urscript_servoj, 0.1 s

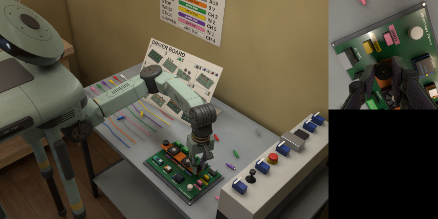R joints 5 102 77 102 76 100 5, 490 -408 78, 0 0 -100, -91 40 0, 24. Torso joints 615. Base. Camera -127 -913 995, 51 58 -63, 74 -67 0
servoj([0.0819, 1.7722, 1.3448, 1.7777, 1.3256, 1.7443, 0.0832])
rq_move(205)
set_torso([0.615])
set_base([0.000, 0.000, 0.0000])

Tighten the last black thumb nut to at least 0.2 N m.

servoj([0.0848, 1.7723, 1.3452, 1.7766, 1.3259, 1.7444, 0.0900])
rq_move(183)
